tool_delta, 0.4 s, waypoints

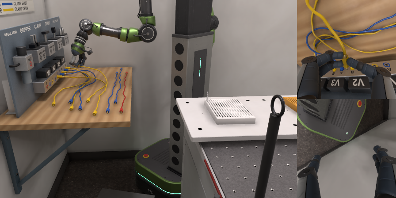R 325 723 1723, -37 92 15, -89 -40 22, 126, tips 0 -75 146, 12 74 147, -12 74 147. L -418 368 1432, -20 97 17, -36 9 -93, 5, tips 0 9 126, 12 -13 131, -12 -12 132. Base. Camera 1346, 0 37 93, 100 1 0

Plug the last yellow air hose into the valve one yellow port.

R500500500t500500500i500500500m500500500 L491596558495500479495t500484488i500517490m500517489
